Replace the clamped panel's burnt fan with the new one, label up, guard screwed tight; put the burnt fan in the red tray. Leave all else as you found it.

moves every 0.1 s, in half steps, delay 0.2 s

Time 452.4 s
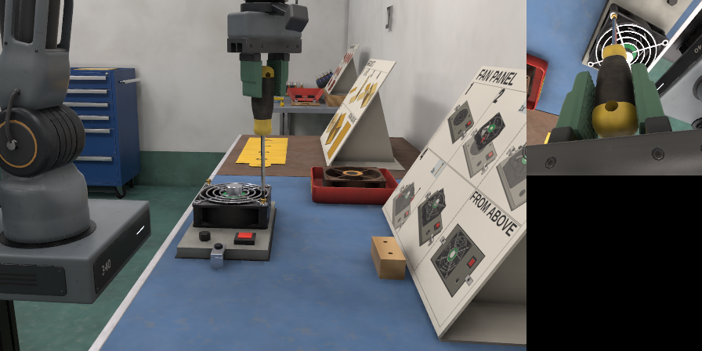C515 R501516430500600500416500445031e419459447

R500504500500516500500
R500502500500516500500
R500502500500516500500
R500504500500516500500
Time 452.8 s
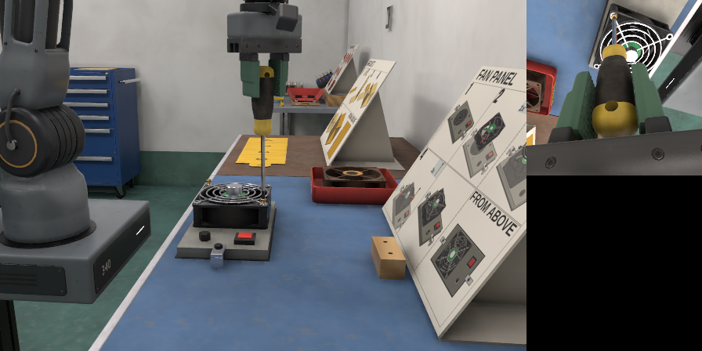C515 R501516430500600500410500456031e418459447

R500504500500516500500
R500504500500516500500
R504502499501516502500
R500502500500516500500
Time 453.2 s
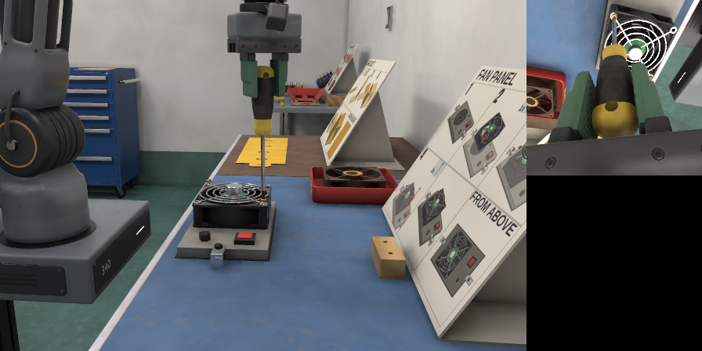C515 R501516430500600500406500467031e418459447

R500504500500516500500
R500504500500516500500
R500502500500516500500
R500502500500518500500
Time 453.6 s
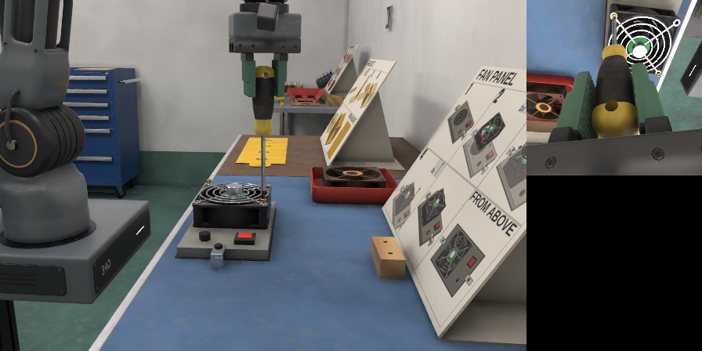C515 R501516430500600500402500478031e418459447

R500504500500518500500
R500504500500516500500
R500502500500516500500
R500502500500516500500
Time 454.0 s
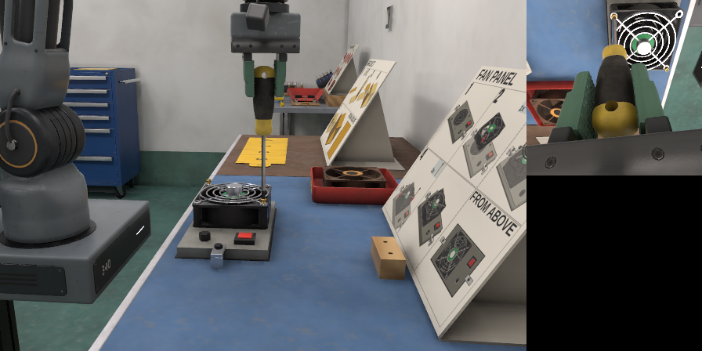C515 R501516430500600500400500491031e418459447

R500504500500516500500
R500504500500516500500
R500502500500516500500
R504502499501516502500
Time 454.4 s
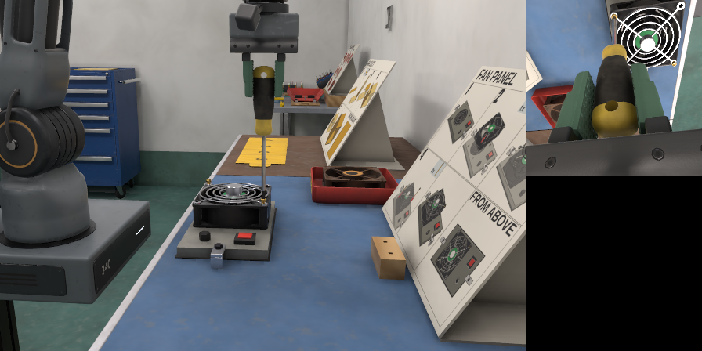C515 R500516430500600500400500503031e418459447

R500504500500516500500
R500504500500516500500
R500502500500516500500
R500502500500516500500
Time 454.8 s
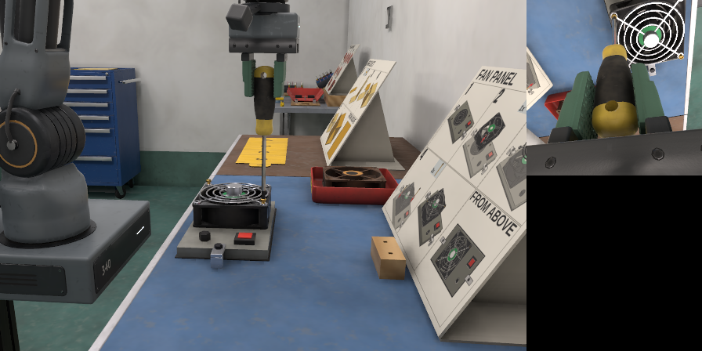C515 R501516430500600500401500515031e419459447

R500502500500516500500
R500504500500516500500
R500504500500518500500
R500502500500518500500
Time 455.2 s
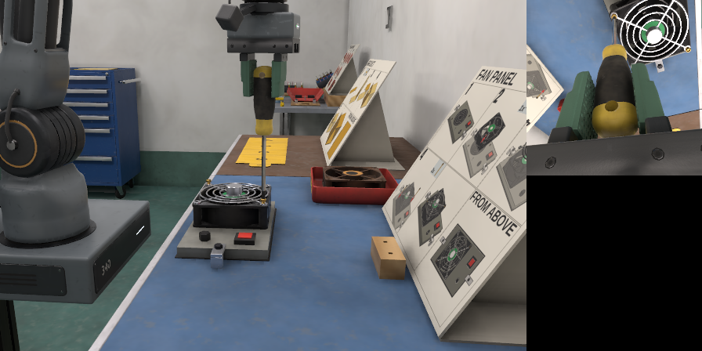C515 R501516430500600500404500527031e418459447

R500502500500516500500
R500504500500516500500
R500500500500494500500
hold
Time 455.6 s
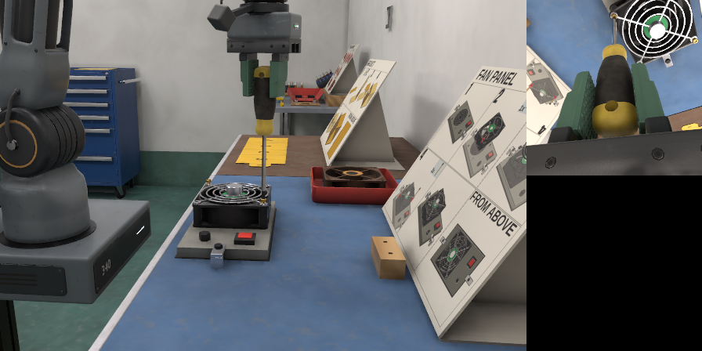C515 R500516430500600500408500539031e418459447

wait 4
R500502500
R500504500
hold
hold
hold
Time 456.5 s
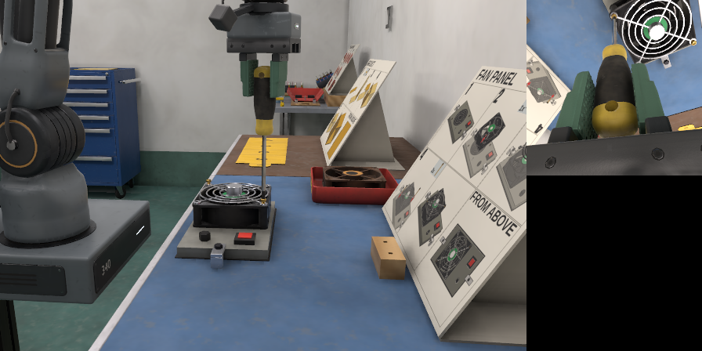C515 R500516430500600500406500535031e418459447

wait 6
R500506500
hold
R502508499
hold
R500508500500508500500
R500508500500520500500
R500508500500530500500
R500508500500532500500
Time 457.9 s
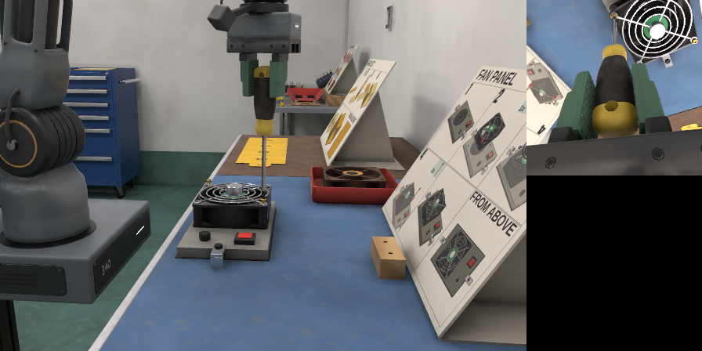C515 R500516430500600500408500539031e418459447

R500508500500532500500
R500508500500534500500
R504508499501534502500
R504508499501534502500
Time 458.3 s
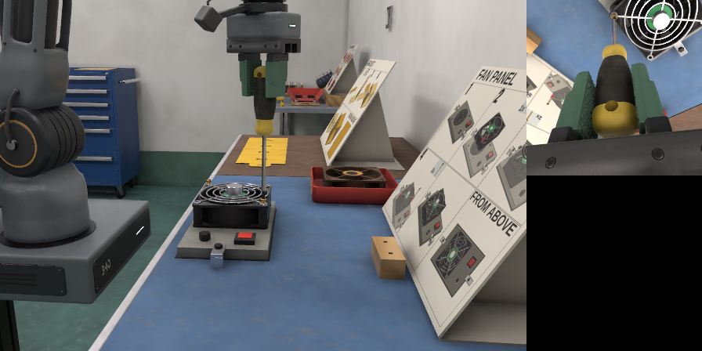C515 R500516430500600500419500559031e418459447

R500508500500532500500
R498508501499532498500
R500508500500534500500
R504506499501534502500
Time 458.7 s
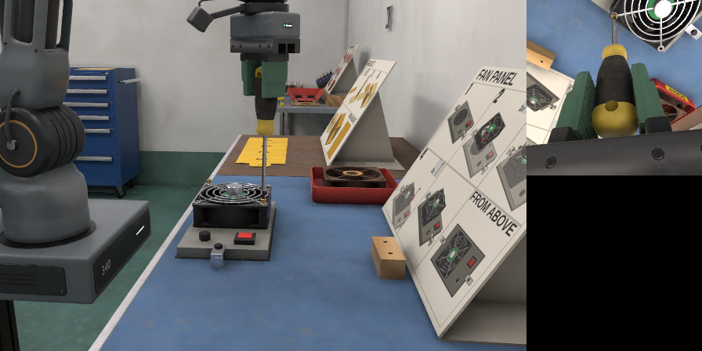C515 R500516430500600500436500577031e418459447

R500502500500524500500
R500498500500506500500
R500496500500494500500
R500498500500492500500
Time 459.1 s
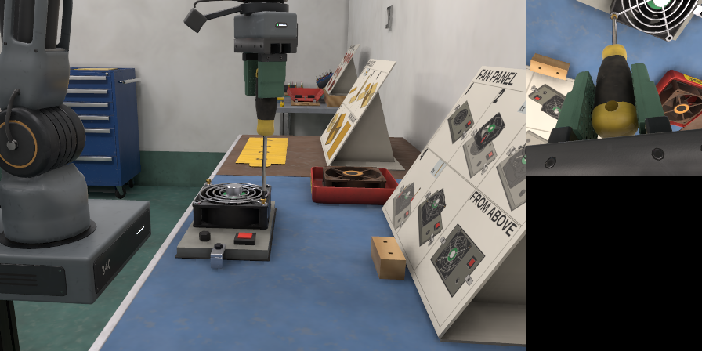C515 R500516430500600500452500588031e418459447

R500498500500494500500
R500496500
R502494499
R500494500
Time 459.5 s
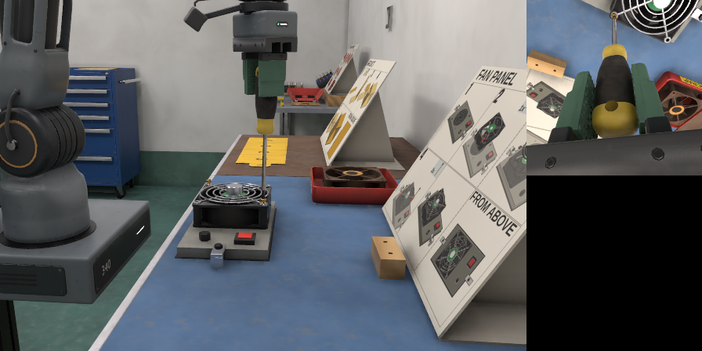C515 R500516430500600500448500585031e418459447

hold
R500498500
hold
hold
hold
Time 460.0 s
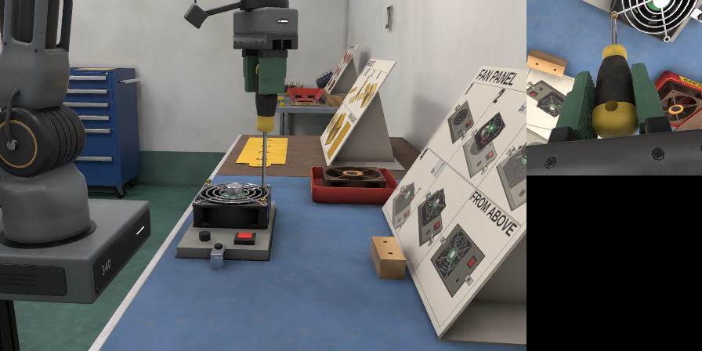C515 R501515430500600500448500585031e418459447

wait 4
R500500500500480500500
R500500500500446500500
R500500500500424500500
R500498500500416500500
R500500500500416500500
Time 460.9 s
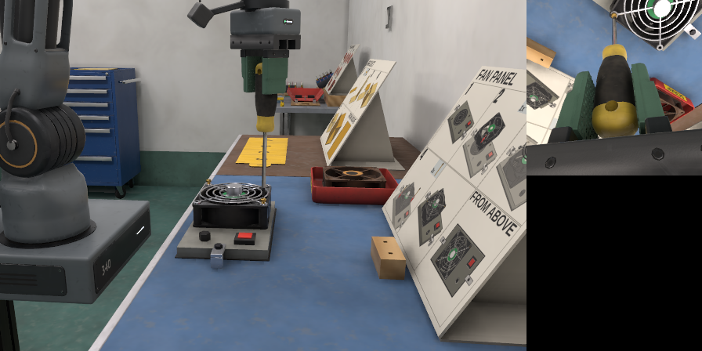C515 R501515430500600500428500569031e418459447

R501500502500414500500
R499500503500414500500
R499500498502416499500
R499500496502414499500
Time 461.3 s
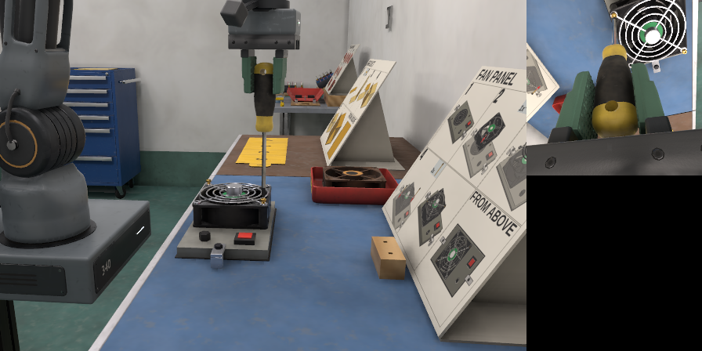C515 R501515430500600500401500513031e418459447

R502500499500414500500
R498500501499414498500
R500500500500414500500
R500498500500414500500
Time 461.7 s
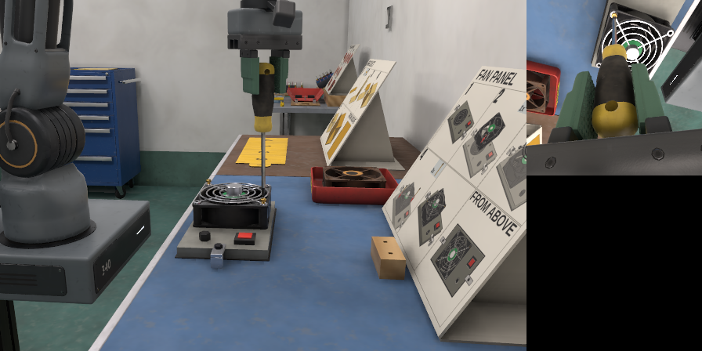C515 R501515430500600500413500451031e418459447

R500500500500414500500
R500500500500414500500
R500498500500414500500
R501498502500414500500
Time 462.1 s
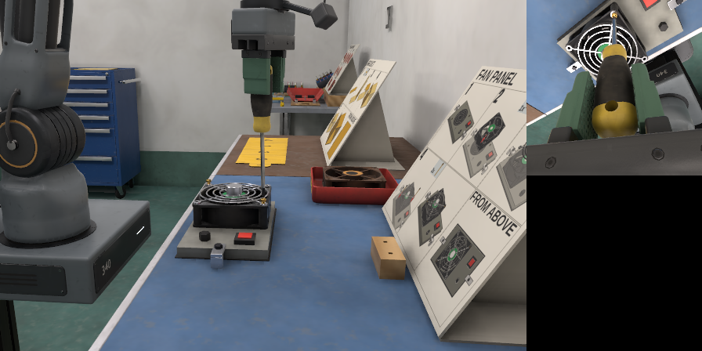C515 R501515430500600500460500408031e418459447

R500498500500414500500
R500498500500416500500
R500500500500414500500
R498500501500432500500
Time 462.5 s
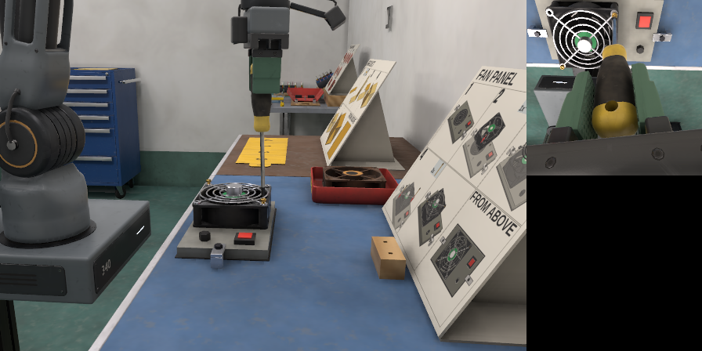C515 R501515430500600500522500403031e419459447

R500500500500468500500
hold
hold
hold
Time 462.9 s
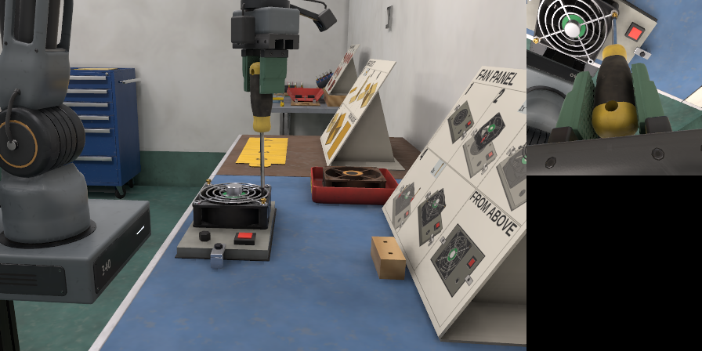C515 R501515431500600500558500418031e418459447

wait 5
R503500501
hold
hold
hold
hold
